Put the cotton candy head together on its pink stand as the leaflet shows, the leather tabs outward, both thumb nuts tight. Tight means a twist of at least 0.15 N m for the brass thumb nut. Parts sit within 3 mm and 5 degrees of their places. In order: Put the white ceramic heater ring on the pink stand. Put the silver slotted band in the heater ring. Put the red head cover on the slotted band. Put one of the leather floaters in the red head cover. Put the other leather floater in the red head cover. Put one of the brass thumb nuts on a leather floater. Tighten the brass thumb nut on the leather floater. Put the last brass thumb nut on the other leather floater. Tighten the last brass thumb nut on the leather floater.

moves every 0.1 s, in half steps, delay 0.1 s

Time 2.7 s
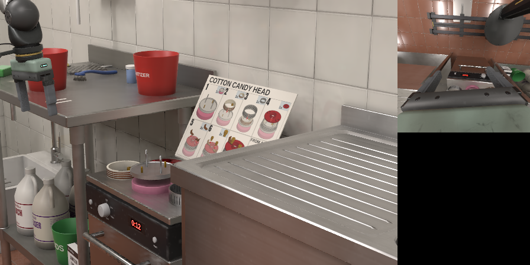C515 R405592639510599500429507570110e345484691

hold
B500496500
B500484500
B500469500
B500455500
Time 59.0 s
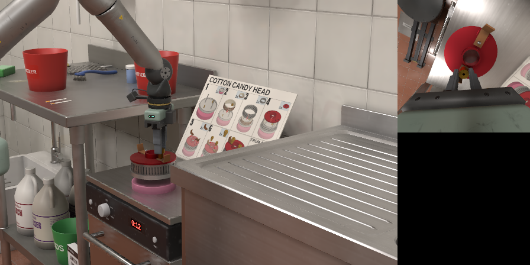C515 R474636705500600500553500585023e418513674

R500500500500618500500
R500500500500618500500e487494550
R500500498500618500500
R500500498498616500500
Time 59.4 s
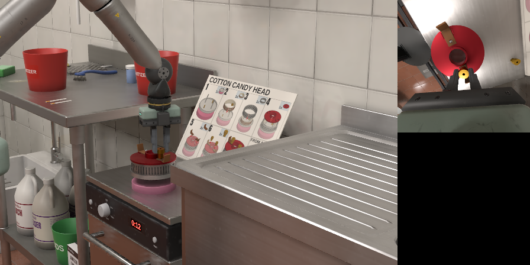C515 R474636705500600500599500511022e415512684

R500500498498616500500
R500502498500618500500
R500502498500618500500
R500502498498616500500
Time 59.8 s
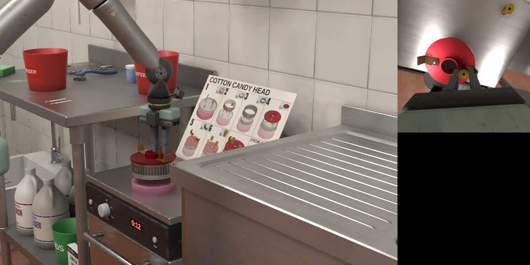C515 R474637705500600500571500429022e413512693

R500502498498616502500
R498502500500618500500
R498502500498618500500
R498502500500618500500
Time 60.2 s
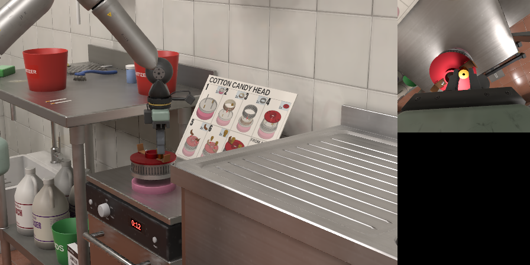C515 R474637705500600500489500401022e410514703

R500502500500616500500
R500502500498616502500
R500502500500618500500
R500502500500618500500
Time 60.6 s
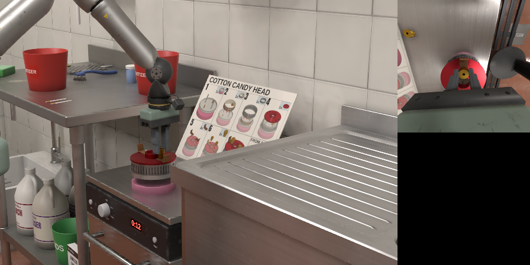C515 R474637705500600500415500447022e408517712

R500502500498616500500
R500502500498616500500e486526548
R500502500498618500500
R500502500498610500500
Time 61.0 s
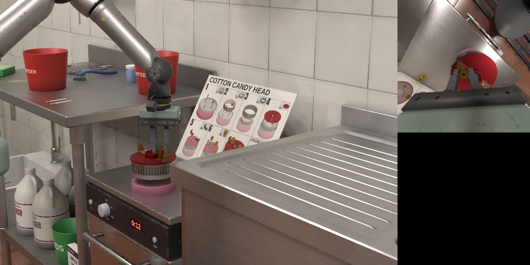C515 R474637704500600500406500534022e405522721

R500502500500566500500
R500502500500522500500
hold
hold
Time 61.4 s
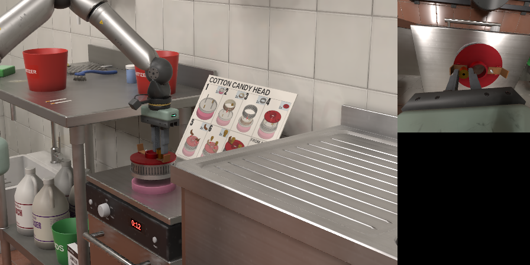C515 R474637705500600500427500569022e404524724

R500502500500500500510
hold
hold
hold
